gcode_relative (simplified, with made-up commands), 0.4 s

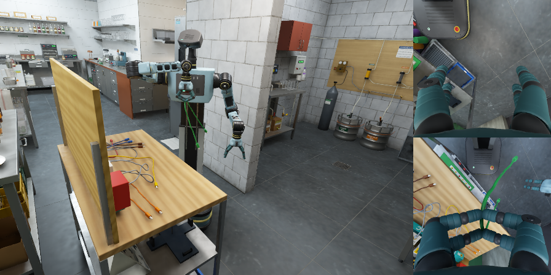R 296 -4 1191, 0 0 -100, -3 100 0, 0, tips 19 -6 108, 19 7 109, -19 7 109, -19 -6 108. L 272 340 834, 0 0 -100, 0 100 0, 112, tips 19 66 131, 19 -66 131, -19 -66 131, -19 66 131. Base. Camera 1660 188 1540, -92 -3 -39, -6 100 5

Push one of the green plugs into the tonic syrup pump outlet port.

T1 G91 G1 X-1.6 Y8.8 Z-4.0 A0.1 B0.3 C-1.8 S0.0
T2 G91 G1 X-0.1 Y0.3 Z-0.1
